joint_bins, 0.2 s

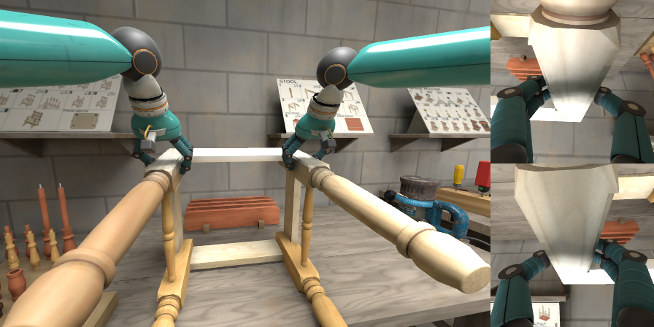R joints 79 67 -58 95 61 -74 -36, 631 -297 1018, 58 -8 -81, 11 99 -3, 46, tips 0 -31 145, 12 32 146, -12 31 147. L joints 86 32 -53 78 49 -81 -39, 660 46 1017, 58 -7 -81, 12 99 0, 46, tips 0 31 145, 12 -32 146, -12 -32 147. Torso joints 475. Base. Head -15 8. Camera 198 -23 1087, 96 -25 -15, -25 -97 0

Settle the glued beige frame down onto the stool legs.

128 127 127 127 127 127 129 62 128 128 128 128 128 128 128 128 128 128 128 128 127 129 128 126 62 128 128 128 128 128 128 128 128 128 128 128 128 128 128 128
